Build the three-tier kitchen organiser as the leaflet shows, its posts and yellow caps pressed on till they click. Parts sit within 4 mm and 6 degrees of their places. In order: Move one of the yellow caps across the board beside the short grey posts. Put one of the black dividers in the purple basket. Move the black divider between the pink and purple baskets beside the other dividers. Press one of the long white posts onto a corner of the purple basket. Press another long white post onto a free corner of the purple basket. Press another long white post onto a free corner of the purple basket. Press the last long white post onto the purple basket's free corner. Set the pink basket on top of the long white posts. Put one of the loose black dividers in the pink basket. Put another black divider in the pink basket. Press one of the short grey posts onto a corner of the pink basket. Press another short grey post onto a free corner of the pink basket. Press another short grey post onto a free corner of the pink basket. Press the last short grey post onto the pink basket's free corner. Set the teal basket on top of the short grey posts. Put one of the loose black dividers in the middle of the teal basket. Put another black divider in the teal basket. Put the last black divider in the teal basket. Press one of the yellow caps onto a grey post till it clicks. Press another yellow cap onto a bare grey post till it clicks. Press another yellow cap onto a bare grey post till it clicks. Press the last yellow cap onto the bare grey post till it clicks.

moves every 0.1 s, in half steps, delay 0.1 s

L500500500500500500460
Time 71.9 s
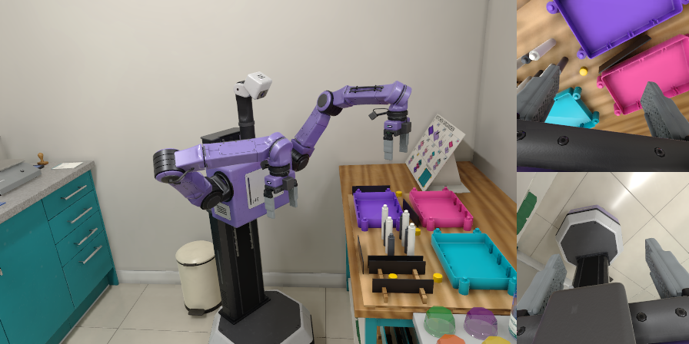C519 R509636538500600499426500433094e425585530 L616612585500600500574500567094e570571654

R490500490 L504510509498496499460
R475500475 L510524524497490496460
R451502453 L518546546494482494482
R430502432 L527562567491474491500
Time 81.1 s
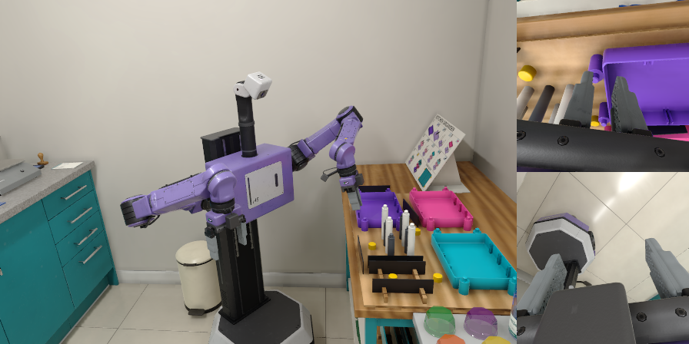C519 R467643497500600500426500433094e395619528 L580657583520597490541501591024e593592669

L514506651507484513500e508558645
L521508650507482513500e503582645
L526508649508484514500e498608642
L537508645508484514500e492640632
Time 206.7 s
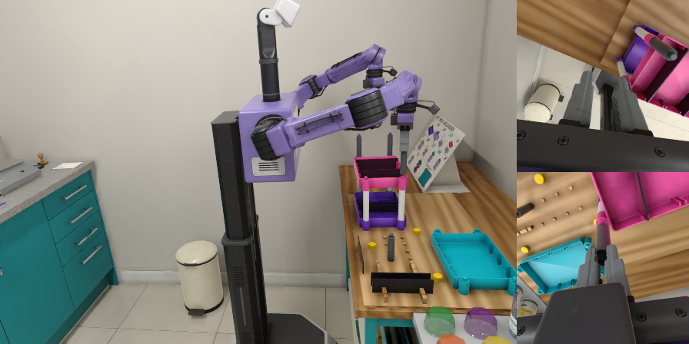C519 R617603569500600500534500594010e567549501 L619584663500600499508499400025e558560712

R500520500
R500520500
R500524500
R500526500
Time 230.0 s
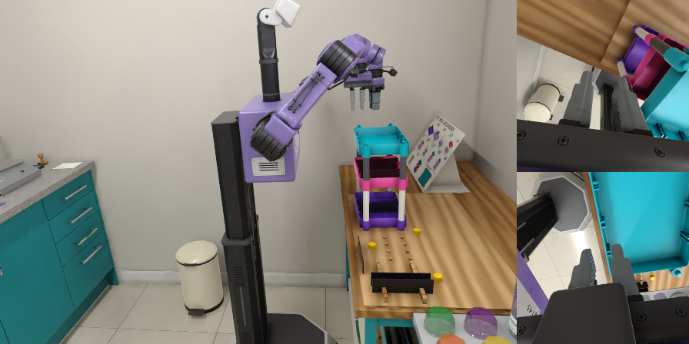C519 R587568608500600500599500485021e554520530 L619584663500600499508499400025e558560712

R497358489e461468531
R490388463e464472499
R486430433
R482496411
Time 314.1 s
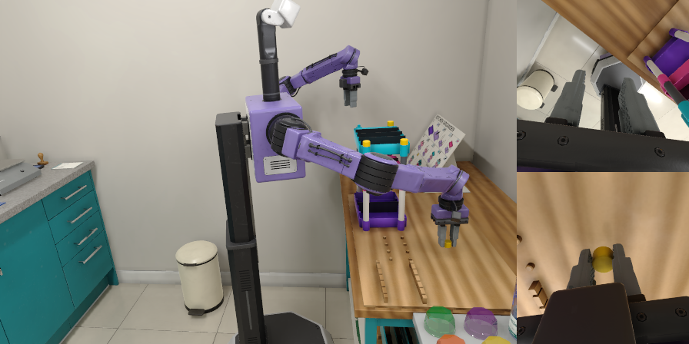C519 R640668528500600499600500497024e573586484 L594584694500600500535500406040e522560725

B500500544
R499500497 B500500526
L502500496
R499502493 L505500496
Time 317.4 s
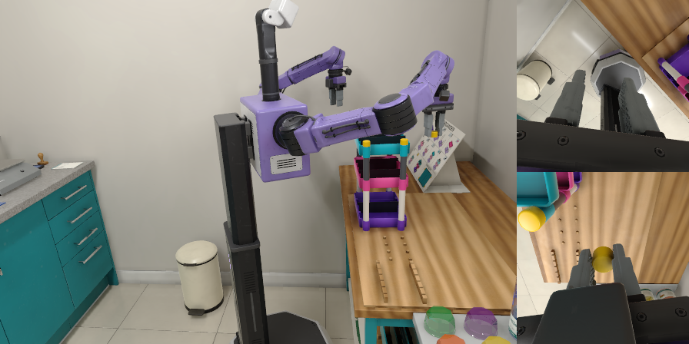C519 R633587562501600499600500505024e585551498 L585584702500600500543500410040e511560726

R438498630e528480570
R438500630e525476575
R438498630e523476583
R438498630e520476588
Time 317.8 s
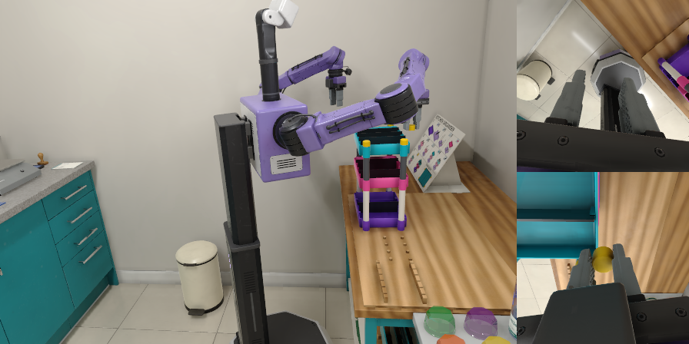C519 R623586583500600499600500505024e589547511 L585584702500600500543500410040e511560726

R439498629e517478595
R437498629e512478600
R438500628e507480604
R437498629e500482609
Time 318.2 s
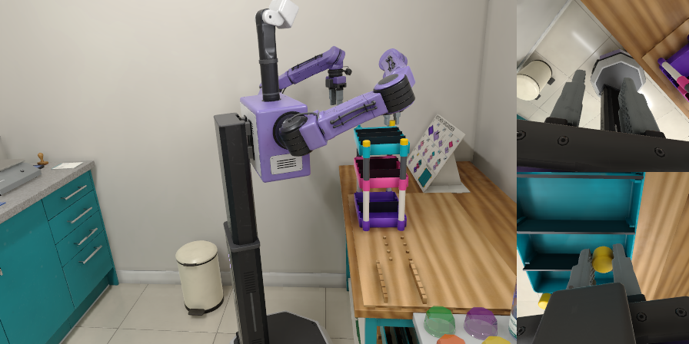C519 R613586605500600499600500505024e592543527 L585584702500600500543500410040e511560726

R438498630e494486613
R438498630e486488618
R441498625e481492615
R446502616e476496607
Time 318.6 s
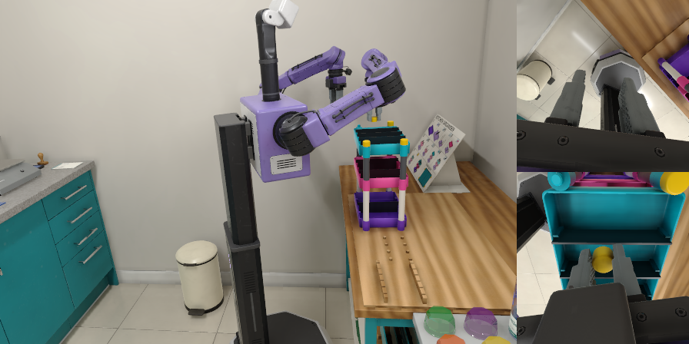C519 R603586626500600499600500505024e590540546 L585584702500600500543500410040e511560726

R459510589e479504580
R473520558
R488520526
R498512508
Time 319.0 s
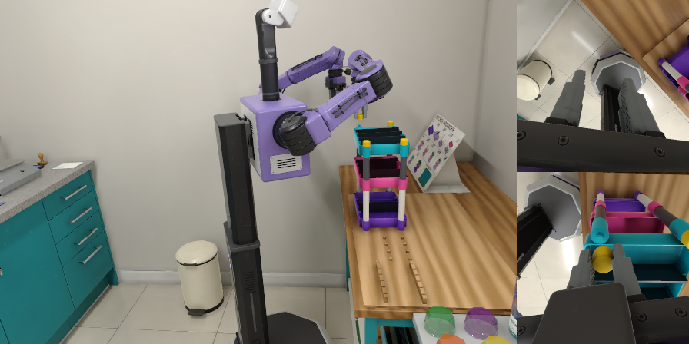C519 R596588640500600499600500505024e587541557 L585584702500600500543500410040e511560726

hold
hold
hold
hold
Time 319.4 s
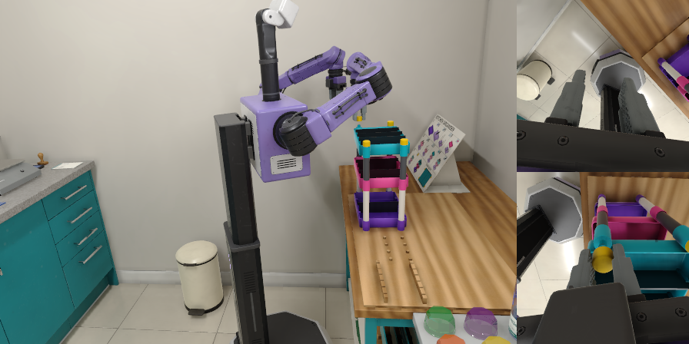C519 R596589641500600500600500505024e587542558 L585584702500600500543500410040e511560726

R500510500
R500520500
R500528500
R500526500
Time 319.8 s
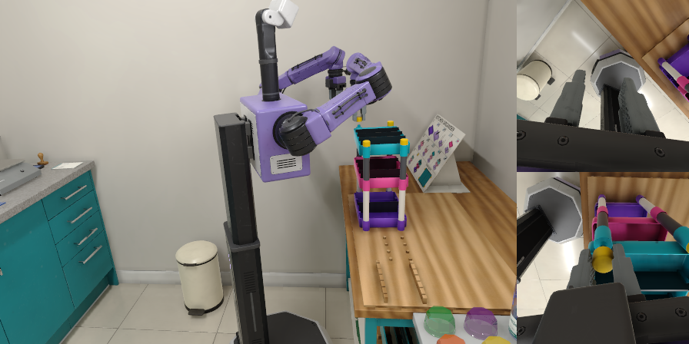C519 R596591641500600500600500505024e588543558 L585584702500600500543500410040e511560726

R500524500
R498522499500500500510
R498516499500500500508
hold
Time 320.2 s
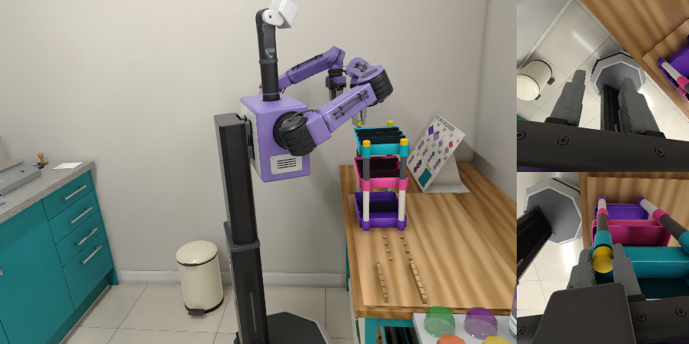C519 R596595641500600500600500505033e589544557 L585584702500600500543500410040e511560726

hold
R501498498
R500488500
R500478500e497496501
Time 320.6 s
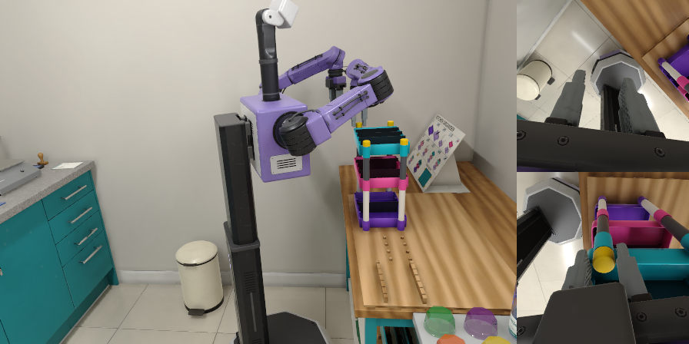C519 R596595641500600500600500505032e589544557 L585584702500600500543500410040e511560726

R500472500
R500472500
hold
hold
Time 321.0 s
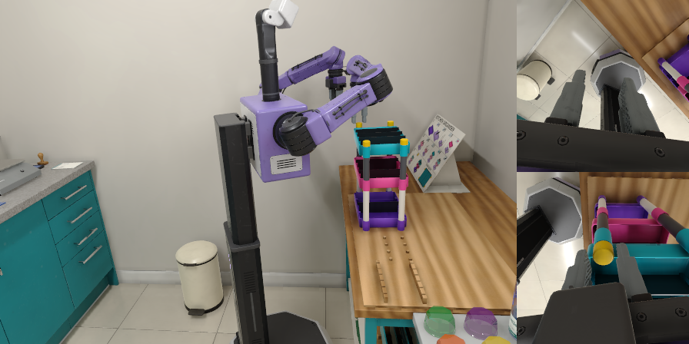C519 R596591641500600500600500505032e588543558 L585584702500600500543500410040e511560726

hold
R501498498502500501468
hold
hold
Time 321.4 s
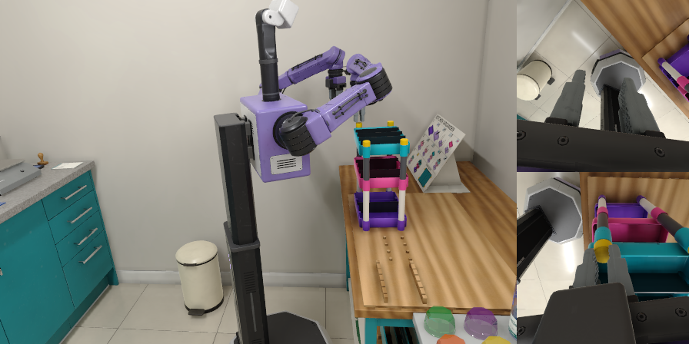C519 R596590641500600500600500505000e588542557 L585584702500600500543500410040e511560726

R498500499
hold
R500504500
R500508500
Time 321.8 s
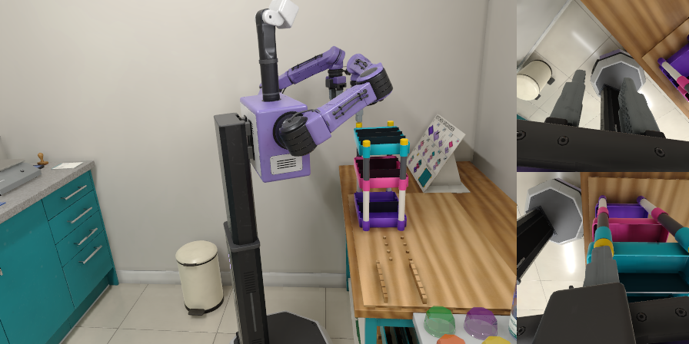C519 R596590641500600500600500505000e588542557 L585584702500600500543500410040e511560726

R500510500
R500510500
hold
hold
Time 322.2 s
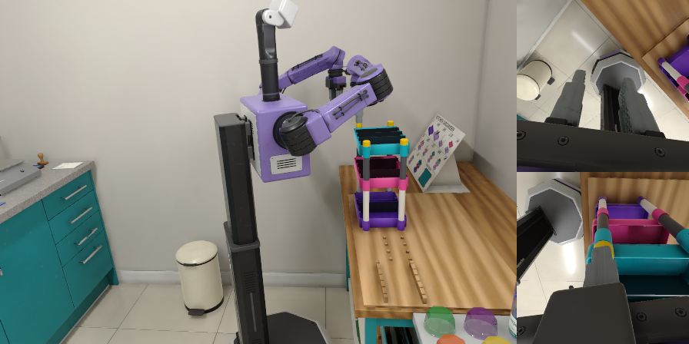C519 R596592641500600501600500505000e588543557 L585584702500600500543500410040e511560726

R500504500
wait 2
R500510500
R500516500
R500524500
R500530500
R501530498
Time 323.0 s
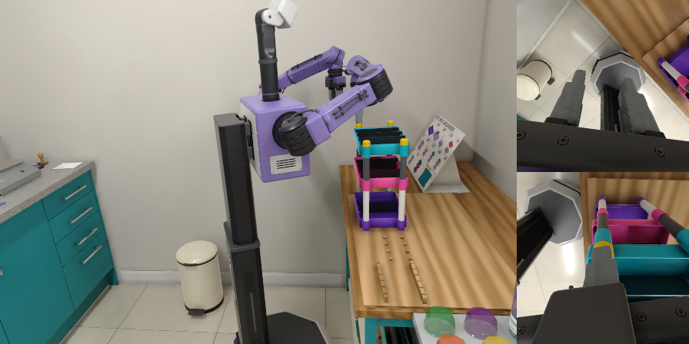C519 R596592641500600501600500505000e588543557 L585583702501600500543500410040e511560726

R501528498
R501518498
R501510498
R501504498
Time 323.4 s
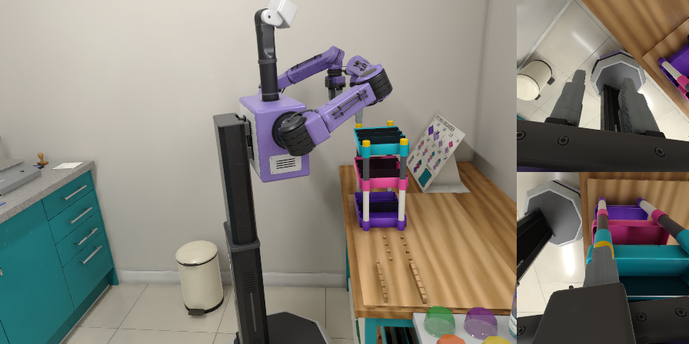C519 R596592641501600501600499505000e588543557 L585584702501600500543500410040e511560726

R501502498e503506504
hold
hold
hold
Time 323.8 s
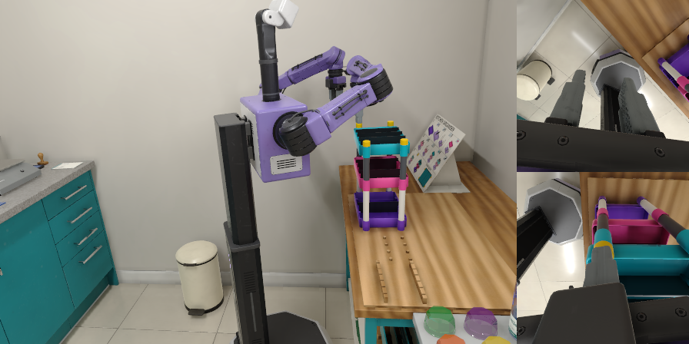C519 R596592641500600500600500505000e588543557 L585584702500600500543500410040e511560726

hold
hold
hold
hold
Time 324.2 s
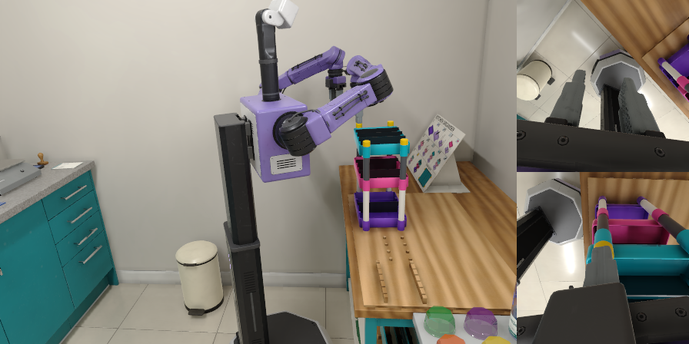C519 R596592641500600500600500505000e588543557 L585584702500600500543500410040e511560726

hold
R501500498
R501484498
R501464498
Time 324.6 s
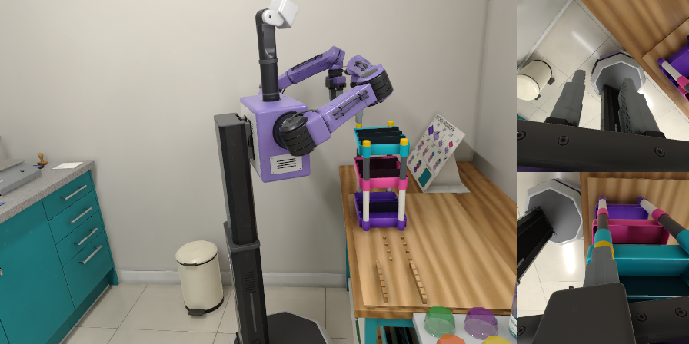C519 R596592641500600500600500505000e588543557 L585584702500600500543500410040e511560726

R498428499
R497400501e473456513
R497384501e465450518
R498384499e464454521
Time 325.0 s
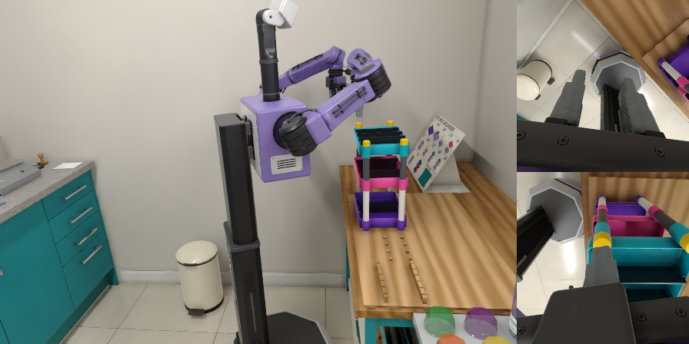C519 R596580641500600500600500505000e584537558 L585584702500600500543500410040e511560726

R500406500
R500430500500500500540
R500460500500500500540
R500482500500500500540
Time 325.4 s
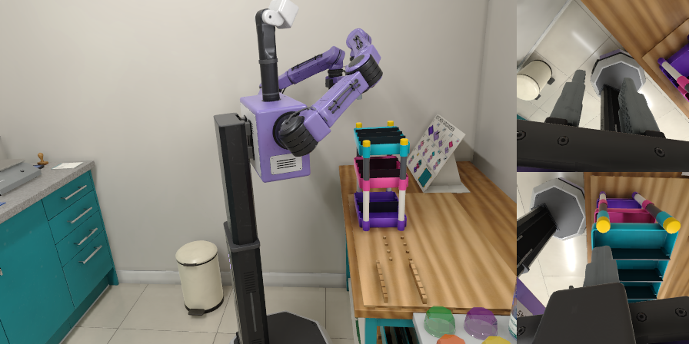C519 R596565641500600500600500505017e579531561 L585584702500600500543500410040e511560726

R500494500500500500527
R501500498
R501500498
hold
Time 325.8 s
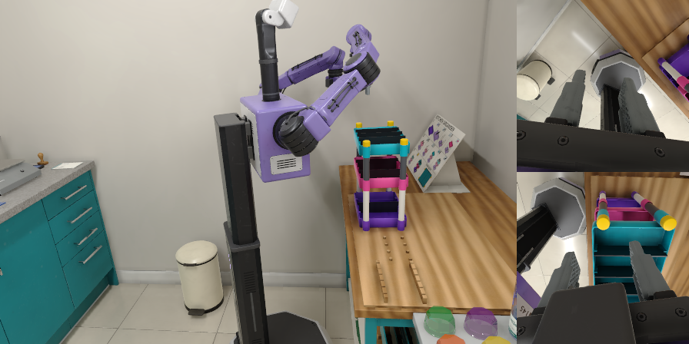C519 R596564641500600500600500505060e579531561 L585584702500600500543500410040e511560726

hold
hold
hold
hold
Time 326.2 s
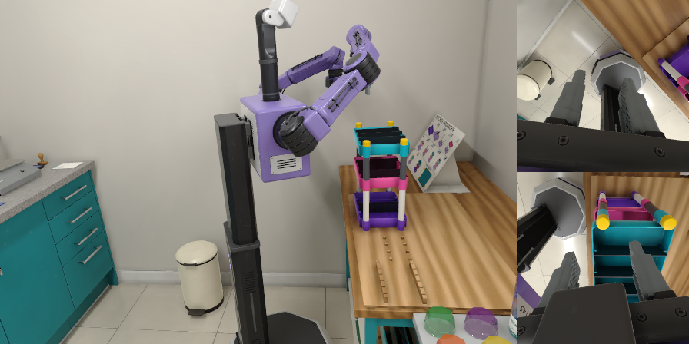C519 R596564641500600500600500505060e579531561 L585584702500600500543500410040e511560726

hold
hold
hold
hold
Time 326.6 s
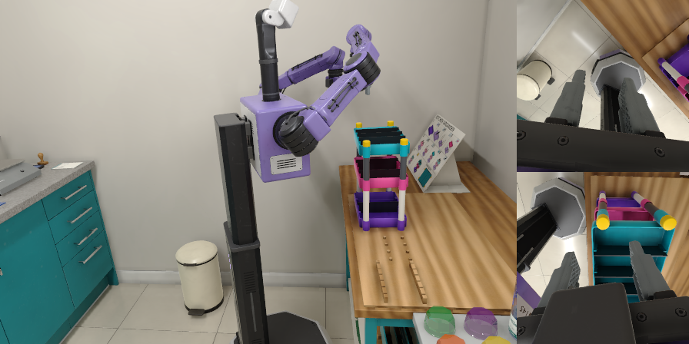C519 R596564641500600500600500505060e579531561 L585584702500600500543500410040e511560726

done
